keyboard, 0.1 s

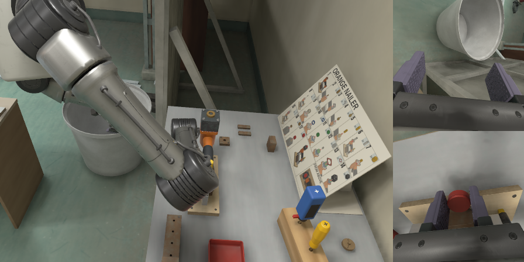R 14 830 720, 0 100 1, 3 -1 100, 33. L -271 902 1032, -44 72 54, 12 -54 83, 94. Base. Camera 891, 5 67 74, 100 -8 0

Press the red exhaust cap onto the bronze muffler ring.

R> r18 x33
